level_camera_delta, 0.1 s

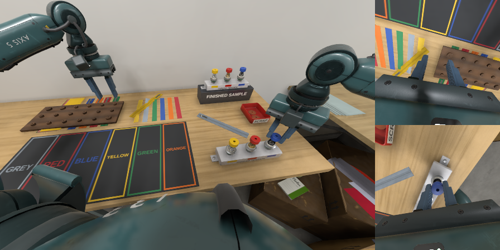R 273 296 248, 1 100 -1, 73 -1 -68, 24. L -290 240 398, 1 100 0, -98 1 -17, 43. Base. Head 15 45. Camera 381, 0 71 71, 100 0 0

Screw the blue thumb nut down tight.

R499500500500552499476 L500499500 B500500500
